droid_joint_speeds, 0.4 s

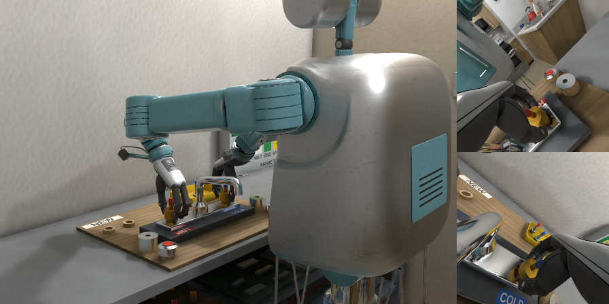R joints 70 23 -89 114 29 -100 101, 440 -61 71, 0 0 -100, 97 -23 0, 41, tips 15 19 124, 24 74 125, 7 75 125. L joints 87 16 -102 63 114 -101 -139, 445 141 72, 0 0 -100, 100 -9 0, 40, tips 15 -19 124, 24 -74 126, 6 -74 125. Torso joints 355. Base. Camera -545 1053 546, 64 -73 -23, -75 -66 0

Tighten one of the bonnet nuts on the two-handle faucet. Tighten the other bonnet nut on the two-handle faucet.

[0.34, 0.59, -0.27, 0.05, 0.53, 1.73, -1.91, 0.58, 0.000, 0.000, 0.000, 0.000, 0.000, 0.000, 0.000, 0.000, 0.000, -0.05, 0.65, 0.14, 0.55, 0.35, 0.98, 1.60, 0.57, 0.000, 0.000, 0.000, -0.002, -0.001, 0.000, 0.000, 0.000, 0.000, -0.004, 0.000, 0.000, 0.000]
